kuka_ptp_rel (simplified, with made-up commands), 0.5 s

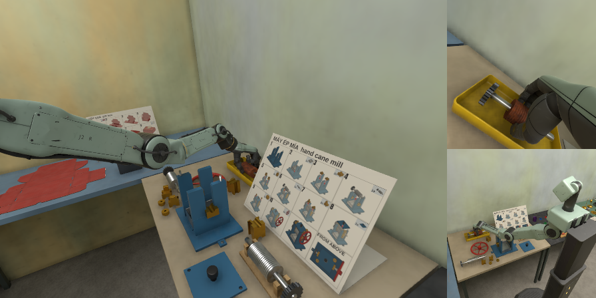R joints -24 51 35 -28 -50 41, 850 274 38, 12 -2 -99, 99 -11 12, 43, tips 19 23 149, 30 85 150, 8 85 150, -13 51 68. Torso joints 628. Base. Camera 261 -510 553, 47 79 -38, 83 -54 -10

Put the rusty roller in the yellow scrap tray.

PTP_REL {A1 -0.24, A2 1.16, A3 -3.47, A4 -1.83, A5 1.50, A6 2.22}
GRIP(27.8)
SET_thumb({thumb_x -2.5, thumb_y -17.6, thumb_z 7.6})
SET_index({index_x 0.8, index_y 9.8, index_z 3.2})
SET_middle({middle_x 0.6, middle_y 8.9, middle_z 3.5})
